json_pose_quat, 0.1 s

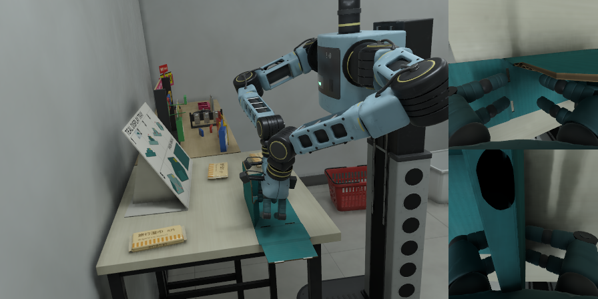R 315 72 -5, 0 3 -100, -1 -100 -3, 3, tips 19 -12 109, 19 7 104, -19 8 105, -19 -11 109. L 368 246 39, 19 -34 -92, -8 -94 33, 37, tips 19 27 111, 19 -26 111, -19 -26 111, -19 27 111. Base. Camera 502 1117 507, -4 -95 -31, -99 8 -10
{"right": {"position": [0.315, 0.072, -0.005], "rotation": [0.015, -1.000, 0.005, -0.001], "gripper": 0.003, "thumb": [0.019, -0.012, 0.109], "index": [0.019, 0.007, 0.104], "middle": [-0.019, 0.008, 0.105], "ring": [-0.019, -0.011, 0.109]}, "left": {"position": [0.368, 0.246, 0.039], "rotation": [0.173, 0.979, -0.025, 0.101], "gripper": 0.037, "thumb": [0.019, 0.027, 0.111], "index": [0.019, -0.026, 0.111], "middle": [-0.019, -0.026, 0.111], "ring": [-0.019, 0.027, 0.111]}, "base": [0.000, 0.000, 0.000]}

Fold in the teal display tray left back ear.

{"right": {"position": [0.314, 0.070, -0.009], "rotation": [-0.001, -1.000, 0.005, -0.002], "gripper": 0.000, "thumb": [0.019, -0.006, 0.107], "index": [0.019, -0.005, 0.088], "middle": [-0.019, -0.005, 0.088], "ring": [-0.019, -0.002, 0.106]}, "left": {"position": [0.338, 0.288, 0.066], "rotation": [0.174, 0.980, -0.023, 0.092], "index": [0.019, -0.026, 0.110], "ring": [-0.019, 0.028, 0.111]}}
